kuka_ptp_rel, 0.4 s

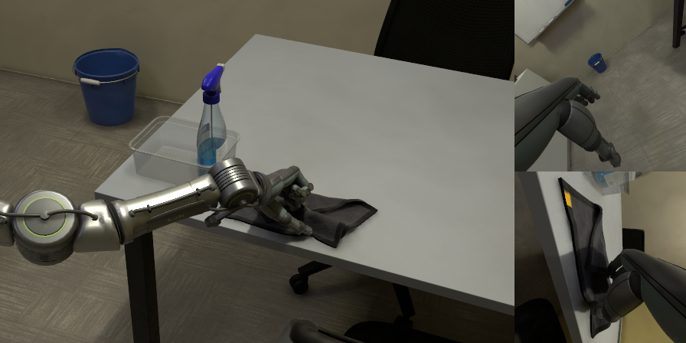R joints 30 72 34 81 -41 -85, 606 -1004 765, 22 -67 -71, 96 28 3, 26, tips 16 27 147, 17 89 149, 8 53 78, -12 49 70, -25 49 63. L joints 43 18 102 16 -107 15, 728 266 759, 0 0 -100, -100 0 0, 114, tips 18 13 147, 25 -124 148, 5 -124 149, -15 -125 145, -33 -123 122. Torso joints 487. Camera -574 -1288 1694, 79 26 -56, 33 -94 2

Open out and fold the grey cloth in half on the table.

R: PTP_REL {A1 -0.09, A2 0.05, A3 0.00, A4 0.30, A5 -0.09, A6 -0.18}
R: GRIP(25.6)
R: SET_middle({middle_x 0.0, middle_y -0.7, middle_z 3.9})
R: SET_ring({ring_x 0.4, ring_y -1.1, ring_z 3.0})
R: SET_little({little_x -0.1, little_y -1.1, little_z 3.2})
